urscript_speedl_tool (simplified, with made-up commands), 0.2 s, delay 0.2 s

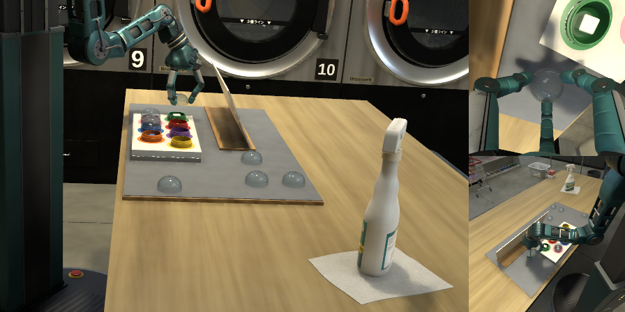R -123 481 1991, 0 100 1, -100 0 -5, 47, tips 0 -31 152, 27 16 152, -29 17 152. Base. Camera 560, 2 31 95, 100 -8 0

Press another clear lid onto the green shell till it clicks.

speedl(in_tool([0.172, 0.005, -0.016, 0.02, -0.02, 0.13]), a=5)
rq_move(199)
set_thumb([0.000, 0.000, 0.000])
set_index([0.000, 0.000, 0.000])
set_middle([0.000, 0.000, 0.000])
set_base([0.000, 0.000, 0.00])
